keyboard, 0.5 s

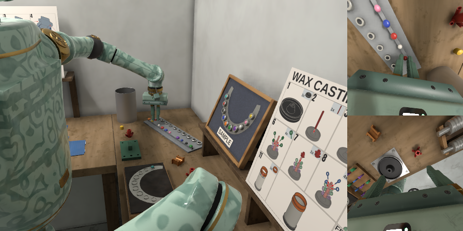R 35 432 253, 0 100 0, -6 0 -100, 110. L -81 527 1206, -1 100 0, -100 -1 10, 11. Base. Camera 1394, 0 39 92, 100 -1 0

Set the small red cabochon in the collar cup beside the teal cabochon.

L> r14 s14 e1 x2
